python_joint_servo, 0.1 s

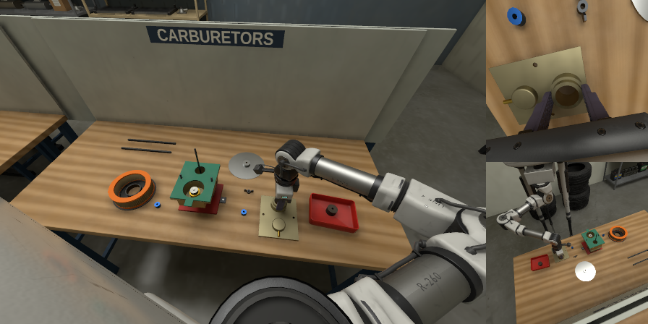R joints 48 92 -101 122 -95 79 -35, 637 85 41, 0 0 -100, 94 33 0, 46. Torso joints 649. Base. Head 26 47. Camera 242 35 640, 61 30 -73, 44 -90 0
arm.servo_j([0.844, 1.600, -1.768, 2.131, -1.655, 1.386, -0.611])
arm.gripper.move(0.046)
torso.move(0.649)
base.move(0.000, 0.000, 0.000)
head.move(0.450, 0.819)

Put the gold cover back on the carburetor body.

arm.servo_j([0.847, 1.620, -1.737, 2.141, -1.623, 1.402, -0.610])
arm.gripper.move(0.037)
head.move(0.453, 0.819)
